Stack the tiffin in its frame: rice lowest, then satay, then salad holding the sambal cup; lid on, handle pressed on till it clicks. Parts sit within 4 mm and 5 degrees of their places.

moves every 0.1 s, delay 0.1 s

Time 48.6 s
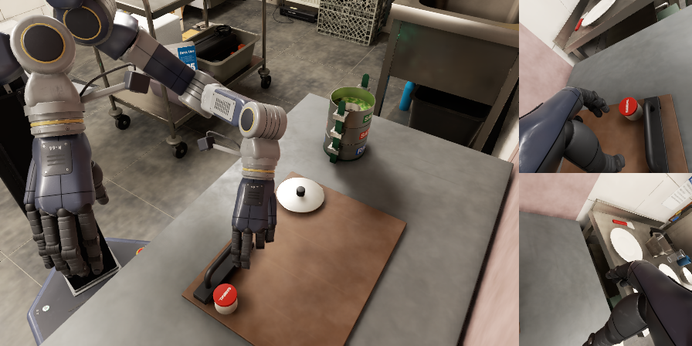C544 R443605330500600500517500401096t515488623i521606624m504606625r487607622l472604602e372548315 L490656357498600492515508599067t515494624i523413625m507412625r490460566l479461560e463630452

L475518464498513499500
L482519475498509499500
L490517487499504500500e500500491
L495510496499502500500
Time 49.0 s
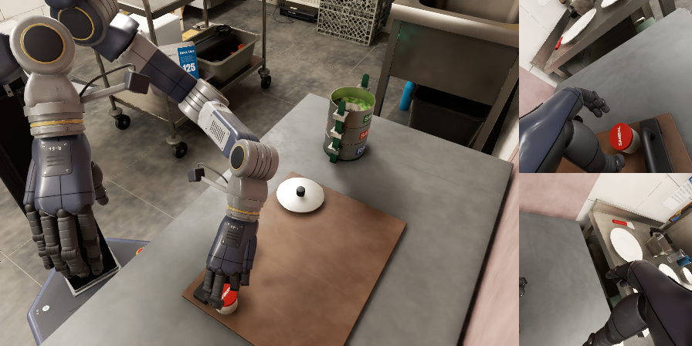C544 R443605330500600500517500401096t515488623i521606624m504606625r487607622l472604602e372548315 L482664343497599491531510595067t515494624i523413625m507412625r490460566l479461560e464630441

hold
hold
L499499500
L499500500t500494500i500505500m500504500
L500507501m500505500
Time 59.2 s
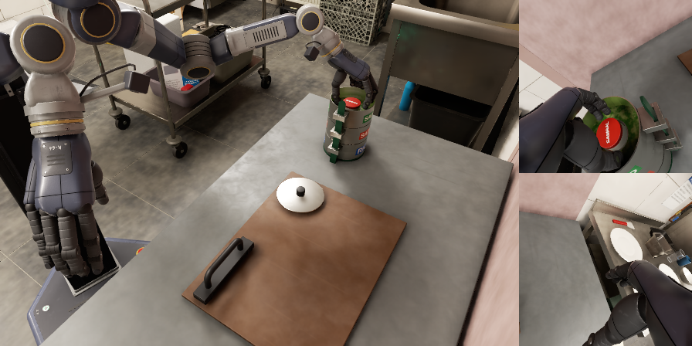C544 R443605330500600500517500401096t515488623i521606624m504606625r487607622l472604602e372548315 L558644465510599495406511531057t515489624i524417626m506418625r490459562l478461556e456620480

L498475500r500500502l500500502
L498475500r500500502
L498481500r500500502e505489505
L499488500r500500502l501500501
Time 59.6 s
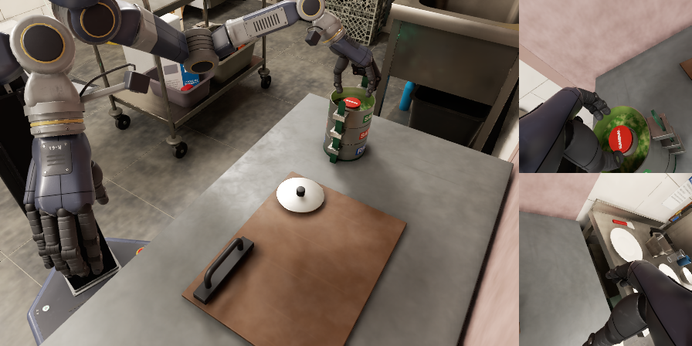C544 R443605330500600500517500401096t515488623i521606624m504606625r487607622l472604602e372548315 L558635465510599495406511531057t515489624i524417626m506418625r490459565l478461559e458617482

hold
hold
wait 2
Lt499502500i499497500m499504499
Lt500509501i497489501m499518489
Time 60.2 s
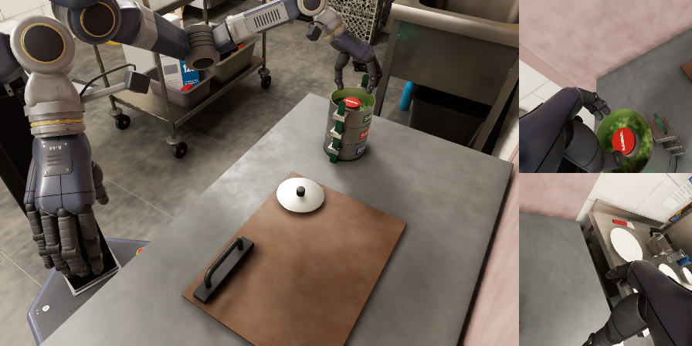C544 R443605330500600500517500401096t515488623i521606624m504606625r487607622l472604602e372548315 L559633465510599495406511532057t515489624i524417626m506418625r490459566l479461559e459615483

Lt499517500i494482499m499532472
Lt500519499i494482498m500532460
Lt500514498i494488497m502519463
Li497495498
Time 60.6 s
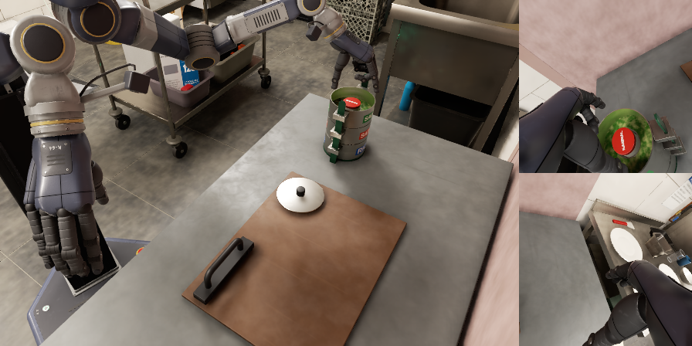C544 R443605330500600500517500401096t515488623i521606624m504606625r487607622l472604602e372548315 L559633465510599495406511531066t515505625i518400625m505450598r490459566l479461559e459615483

Lm500501491
Lm500500497
Lm500500498
hold
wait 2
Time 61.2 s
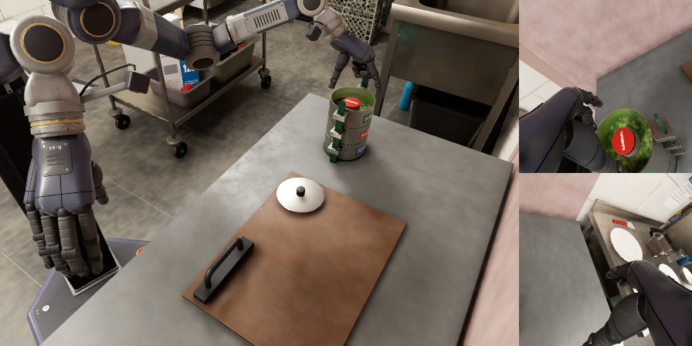C544 R443605330500600500517500401096t515488623i521606624m504606625r487607622l472604602e372548315 L559633465510599495406511531072t515512623i515395623m506457574r490459566l479461559e459615483

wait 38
L495491496497500502500t500493501i500514502
L490484490493501504500t500489501i500519502
L482487479489501505500t500488501i500517501
L473495469487501506500t500487500i500513500
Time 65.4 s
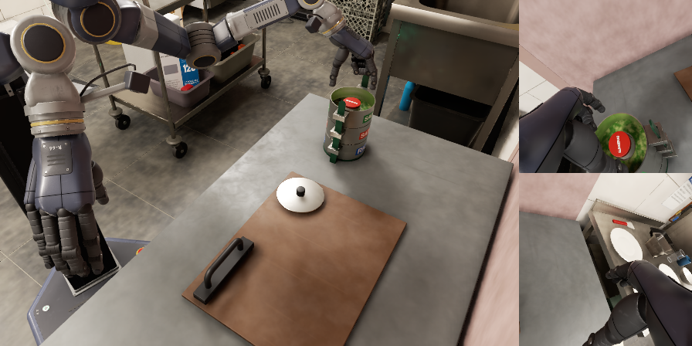C544 R443605330500600500517500401096t515488623i521606624m504606625r487607622l472604602e372548315 L557630463507599490406510531059t515506624i515407625m506457574r490459566l479461559e459614483

L469501463486501506500t500488500i500512500
L468504462486501506500t500487500i500507500e487520493
L468506462487501507500t500488500i500505500
L469507463487501507500t500499500
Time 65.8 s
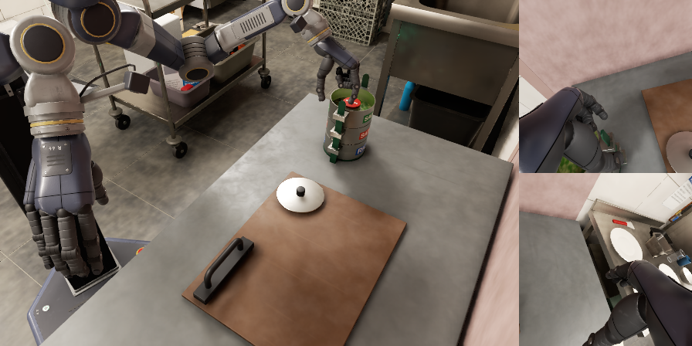C544 R443605330500600500517500401096t515488623i521606624m504606625r487607622l472604602e372548315 L543630445498595468405508531034t515489624i515422625m506457574r490459566l479461559e455622480

L470510463487501507500t500495500i500509499m500500499r500500499l500500499
L471515464486501507500t500497500i500502500m499500500r500501500l500500501
L474524469485501507500m500500501l500500501
L480533477484501507500i500501500m500500501l500500501e477526474
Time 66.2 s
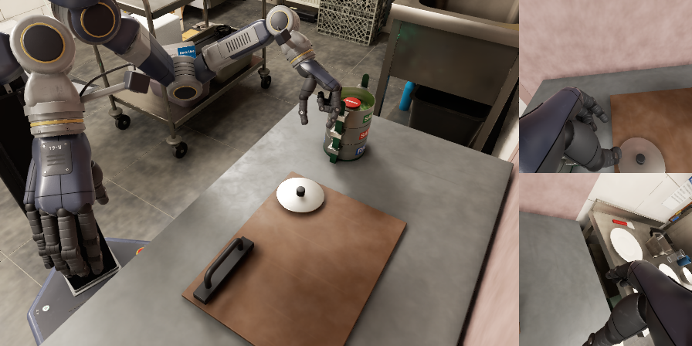C544 R443605330500600500517500401096t515488623i521606624m504606625r487607622l472604602e372548315 L530635428488585449405504530026t515483624i515427625m506457574r490460566l479461560e447632474

L487542486485501507500t501491499i501509499m500500498r500499498l500500498
L493549492486501507500t500497500i500503500m500500499r500499500l500500499
L497550498487501506500t499500500i500496500m500500501
L498547501488501505500i499494501m500500501r500500501
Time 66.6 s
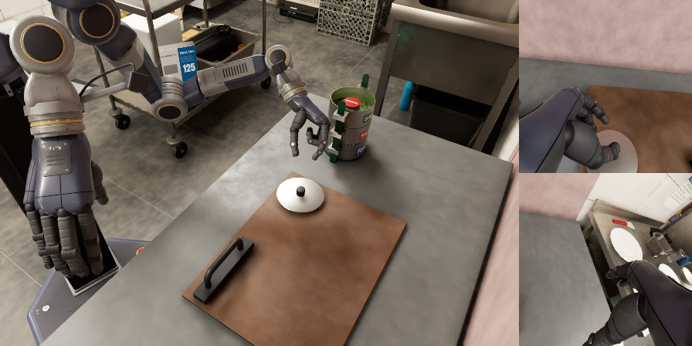C544 R443605330500600500517500401096t515488623i521606624m504606625r487607622l472604602e372548315 L525654422479570432405501531019t516478624i516431625m506457573r490460565l478461559e438641464

L499537502491501504500t500502500
L499525501494500503500
L499512501
hold
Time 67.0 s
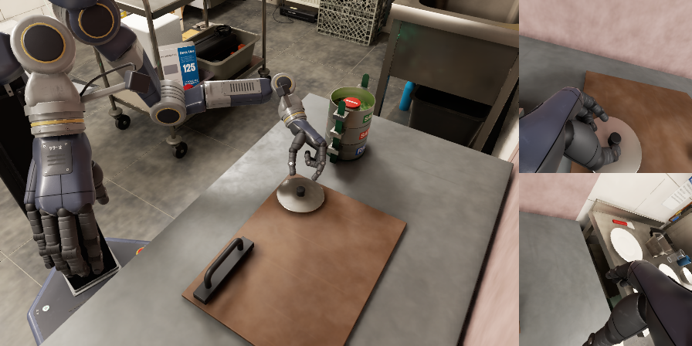C544 R443605330500600500517500401096t515488623i521606624m504606625r487607622l472604602e372548315 L525669422474560424405500532024t515481624i515426626m506457574r490460566l478461559e438642461

L499499500
hold
L498500499t500495500i500505500
L497507495i500506500
L496514491t500495500i500506500
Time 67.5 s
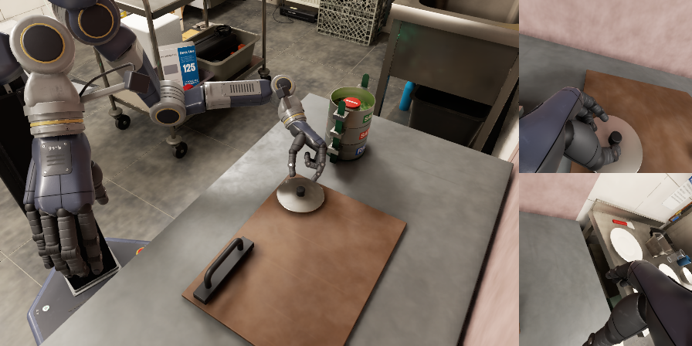C544 R443605330500600500517500401096t515488623i521606624m504606625r487607622l472604602e372548315 L525669422475560424405500532023t515480624i515427626m506457574r490460566l478461559e437642461

L495515488t500496500i500507500
L495512489t500496500i500506500
L496507493t500496500i500507499
Lt500496500i501507500
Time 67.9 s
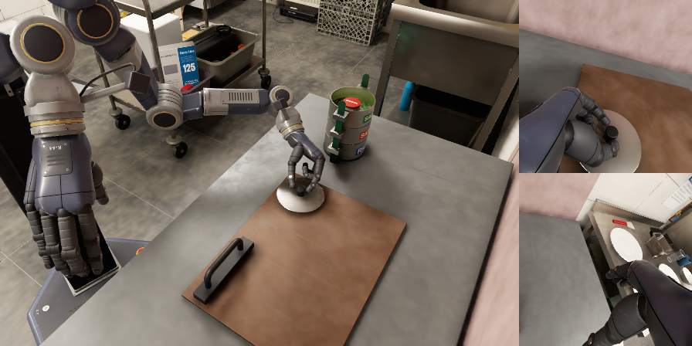C544 R443605330500600500517500401096t515488623i521606624m504606625r487607622l472604602e372548315 L524675417475560424405500532013t515474624i515435626m506457574r490460566l478461559e436644458

Lt500496500i500501500
Lt500499499i500502499
Lt500494498i500506497m500500499r500500499
Lt500491497i501511496m500500497r500500497l501500498
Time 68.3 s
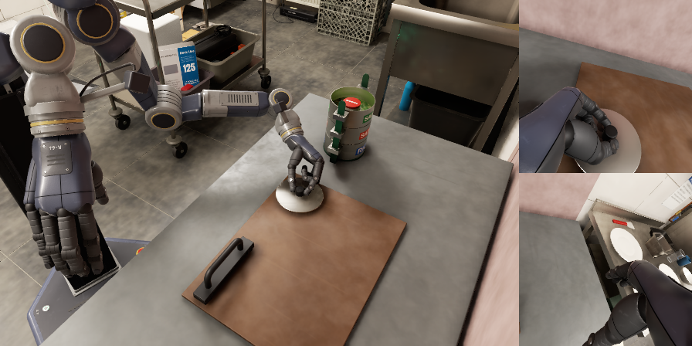C544 R443605330500600500517500401096t515488623i521606624m504606625r487607622l472604602e372548315 L524676416475560424405500532010t515472625i516438626m506457574r490460566l478461559e436644458

Lt501489497i502511496
Li502510497m500500497r500500497l501499497
Lm500500497r500500497
L498496500m500500497l501500498
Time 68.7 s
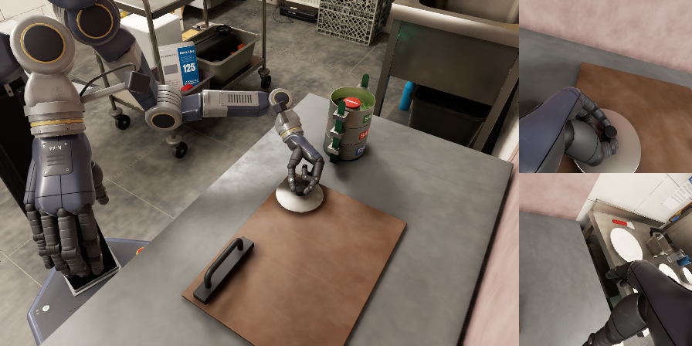C544 R443605330500600500517500401096t515488623i521606624m504606625r487607622l472604602e372548315 L524676416475560424405500532008t515471624i516440625m506456571r490460563l479461556e436644458

L498486500m500500497r500500497l500500498
L499474501e501497506
L499460501m500500497r500500497l500500498e503496508
L500451502e506496508
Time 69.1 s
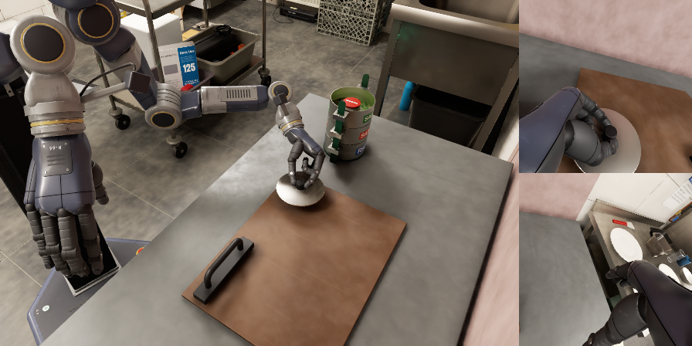C544 R443605330500600500517500401096t515488623i521606624m504606625r487607622l472604602e372548315 L524668417475560424405500532008t515471624i516439625m506456567r490460560l479460554e435644459

L501447503499499500500m500500497r500499498l500499498e509495509
L502446506499498500500
L504447509500497500500
L507449513500496500500i501510497m500499498r499499499l500499499
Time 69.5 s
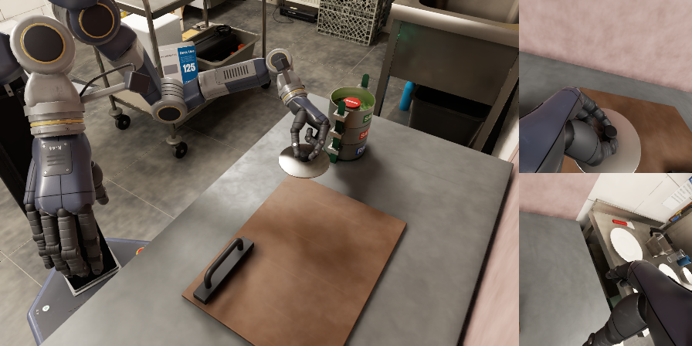C544 R443605330500600500517500401096t515488623i521606624m504606625r487607622l472604602e372548315 L525646419477560424404500529008t515471624i516439625m506456564r490459557l479459552e438642463

L511453519500494500500
L516459526499491500500
L521469534499489500500r500499499e513485517
L524479539500487500500e510485516
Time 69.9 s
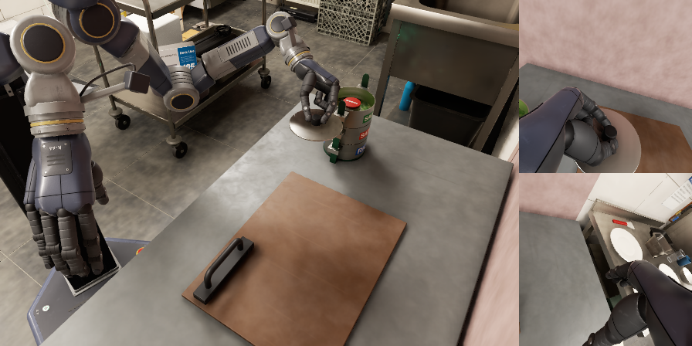C544 R443605330500600500517500401096t515488623i521606624m504606625r487607622l472604602e372548315 L531627428485560421402500518009t515471624i516439625m506455563r490458557l478459551e445636468

L525486542500486500500e509487513
L526488542500485500500e508488511
L527489543500484500500e508488511
L526490542500484499500e508488510
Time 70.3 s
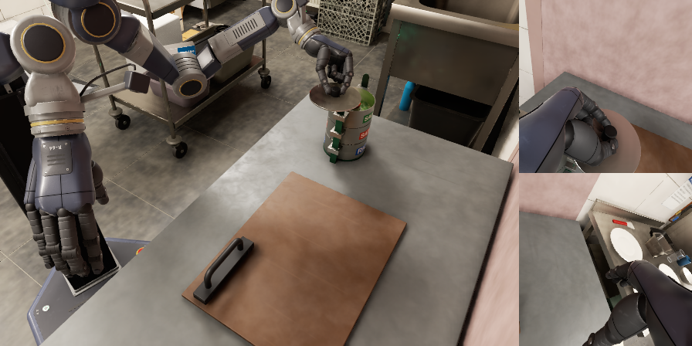C544 R443605330500600500517500401096t515488623i521606624m504606625r487607622l472604602e372548315 L544621446502560420400499497009t515471624i516439625m506455563r490458556l478459551e449630475

L524498539500484499500
L521508534500483500500
L515521526500482500500e496511488
L509530517501483499500e491519481
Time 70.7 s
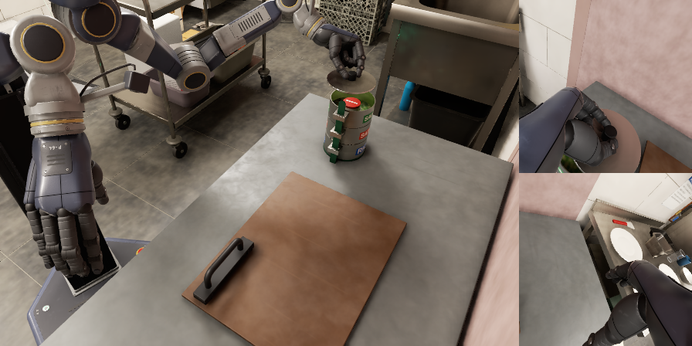C544 R443605330500600500517500401096t515488623i521606624m504606625r487607622l472604602e372548315 L554621461519560422403499476009t515471624i516439625m506455563r490458556l478459551e451627477

L503531508501487500500
L500524503500491500500
L498512500
L498503500500498500500
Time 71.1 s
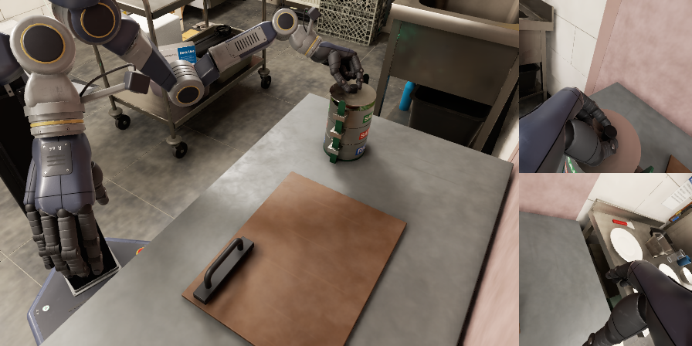C544 R443605330500600500517500401096t515488623i521606624m504606625r487607622l472604602e372548315 L558634467535560428410499456009t515471624i516439625m506455563r490458556l478459551e447634471

hold
hold
hold
L500500500
L501501501501500500500
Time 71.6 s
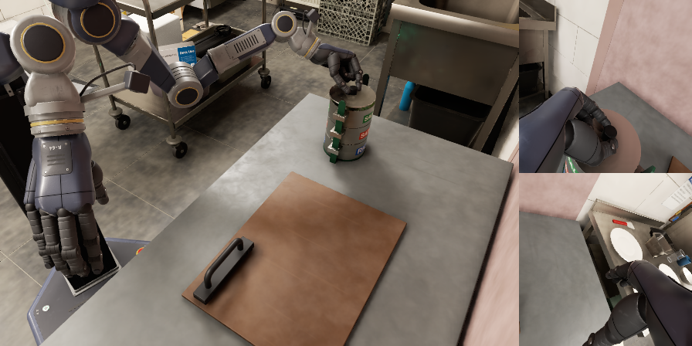C544 R443605330500600500517500401096t515488623i521606624m504606625r487607622l472604602e372548315 L558635467535560428411499455009t515471624i516439625m506455563r490458556l478459551e447634470

L500502501
L499503500t502490498r500499500
L498504500
L498503500
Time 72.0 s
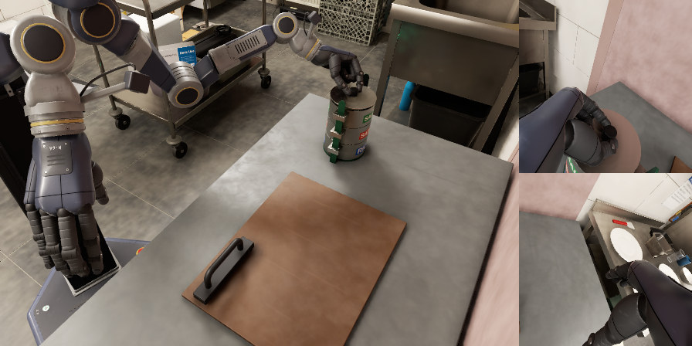C544 R443605330500600500517500401096t515488623i521606624m504606625r487607622l472604602e372548315 L558636467535561429411500455009t515471624i516439625m506455563r490457556l478459551e447634470

hold
hold
hold
L499499500t501495499i501505499
Lt499500500i500501500
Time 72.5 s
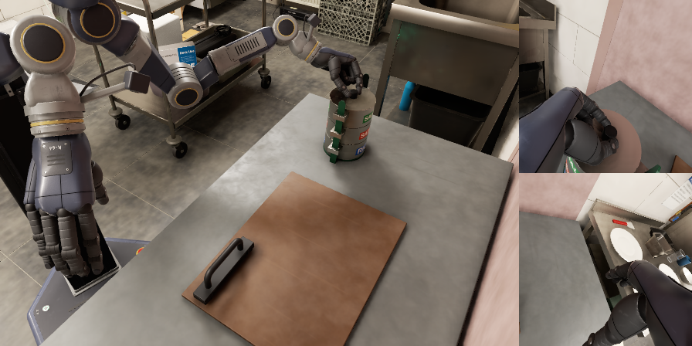C544 R443605330500600500517500401096t515488623i521606624m504606625r487607622l472604602e372548315 L558638467535561429411500455009t516471624i516439625m506455563r490457556l478459551e446635470

Lt500502500i500499500
L498499501t500503500i500497500
Lt501503500i500496500
Lt500507500i500491500m500500502r500501502l500501501
Li500491500m500503504r500500504l501503503
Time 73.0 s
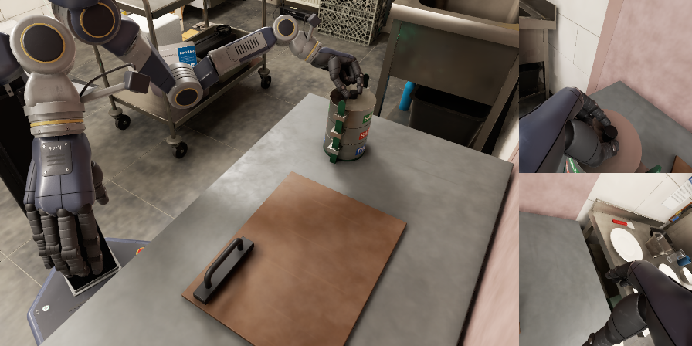C544 R443605330500600500517500401096t515488623i521606624m504606625r487607622l472604602e372548315 L558638467535561429411500455014t516474624i516436625m506455563r490457556l478459551e446635470

Lt499504500i499493500m500501509r500501504l501502505
Lm500501507
Lm500499506r500503504
L498492500m500499504r500502505l500500502
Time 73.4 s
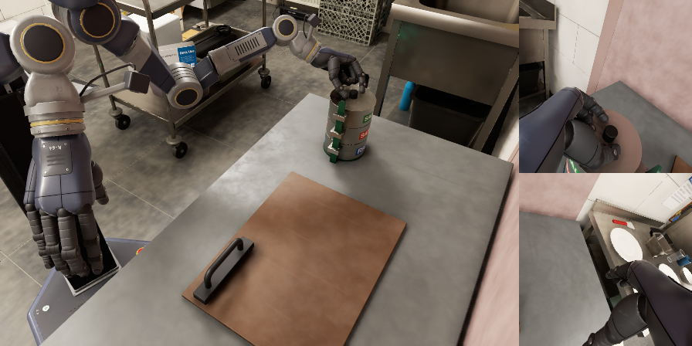C544 R443605330500600500517500401096t515488623i521606624m504606625r487607622l472604602e372548315 L558638467535561429411500455023t515480624i515427625m506457570r490458560l479461555e446635470

L498479499m500500502
L493467494501502498500m500500501l500500502
L485462484502504496500r500500501
L476471473503506493500r500500501l500500502
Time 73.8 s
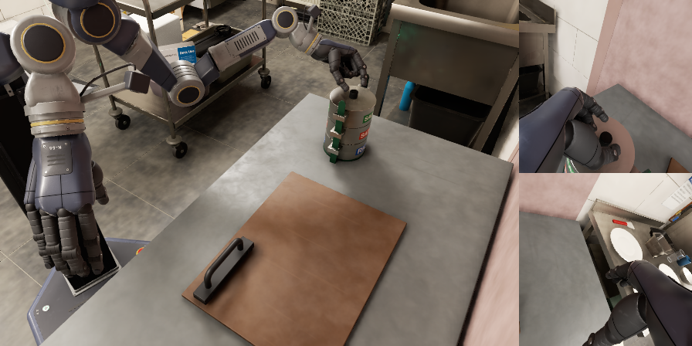C544 R443605330500600500517500401096t515488623i521606624m504606625r487607622l472604602e372548315 L557630466535561429410501456023t515480624i515427625m507457574r490460565l478461558e448634471

L468490465505508490500e480520478
L464505461505509489500
L463513460505509489500
L464516460505509489500
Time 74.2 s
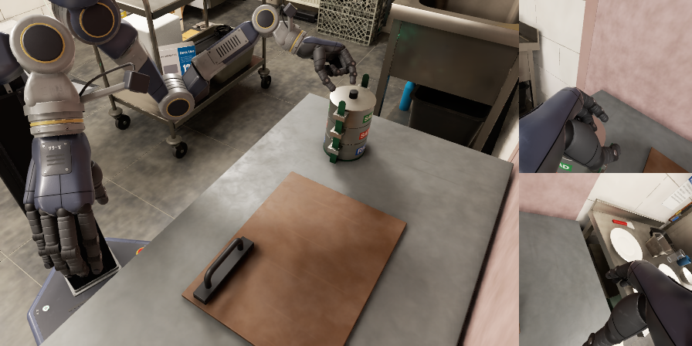C544 R443605330500600500517500401096t515488623i521606624m504606625r487607622l472604602e372548315 L545624452536561429407516466023t515480624i515427625m507457574r490460566l478461559e439641463

L464516461505509490500
L464516460505509490500
L464516460506509489500
L464516460506509489500
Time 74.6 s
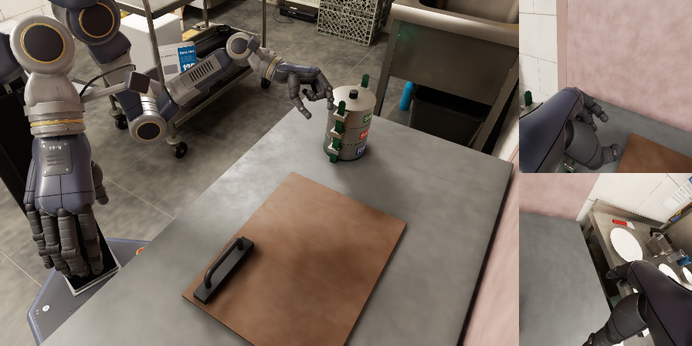C544 R443605330500600500517500401096t515488623i521606624m504606625r487607622l472604602e372548315 L530631434537561430408533480023t515480624i515427625m507457574r490460566l478461560e422649448

L464516461505509490500
L464516461505509490500
L464516461505509489500
L464517461505509489500
